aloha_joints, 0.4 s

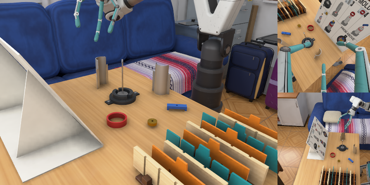R joints 29 55 -3 130 -106 90 -69, 487 -186 202, 50 39 -78, 42 -89 -17, 109, tips 0 -60 200, 53 30 200, -53 30 200. Torso joints 316. Camera 946 563 391, -60 -67 -44, -75 66 2
[0.499, 0.965, -0.053, 2.264, -1.847, 1.567, -1.206, 0.62, 0.000, -0.060, 0.200, 0.053, 0.030, 0.200, -0.053, 0.030, 0.200, 0.316]

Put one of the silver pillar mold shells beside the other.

[0.496, 0.936, -0.149, 2.277, -1.962, 1.571, -1.102, 0.42, 0.000, -0.040, 0.200, 0.037, 0.021, 0.200, -0.037, 0.021, 0.200, 0.316]
